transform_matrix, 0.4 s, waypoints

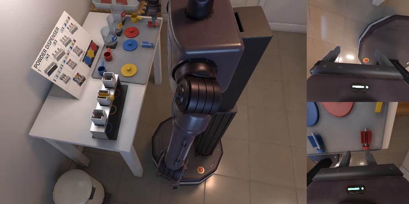R 189 -657 832, 0 1 -100, -20 -98 -1, 45. L 116 273 472, 0 0 -100, 0 -100 0, 110. Base. Camera 168 521 1807, 4 -50 -87, -100 2 -6
right matrix: 0.979 -0.202 -0.002 0.189 -0.202 -0.979 0.008 -0.657 -0.003 -0.007 -1.000 0.832; gripper: 0.045
left matrix: 1.000 0.000 -0.002 0.116 0.000 -1.000 0.001 0.273 -0.002 -0.001 -1.000 0.472; gripper: 0.110
base: 0.000 0.000 0.000

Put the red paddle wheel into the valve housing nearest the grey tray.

right matrix: 0.979 -0.202 -0.002 0.178 -0.202 -0.979 0.003 -0.689 -0.002 -0.003 -1.000 0.826
left matrix: 1.000 0.000 -0.001 0.116 0.000 -1.000 0.000 0.273 -0.001 0.000 -1.000 0.472
